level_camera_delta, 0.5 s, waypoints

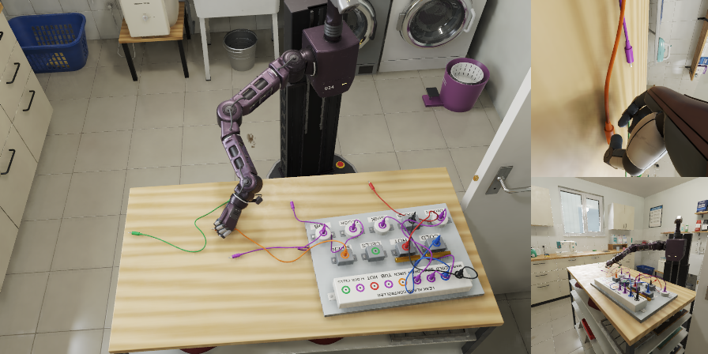R -200 1414 867, -70 71 2, -4 0 -100, 5, tips 15 27 89, 15 52 90, 5 37 61, -8 34 54, -18 33 49. Base. Camera 1427, -2 79 61, 100 3 0

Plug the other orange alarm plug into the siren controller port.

R499511500500500500504t500497501i500503501m500500501r500500501l501500502
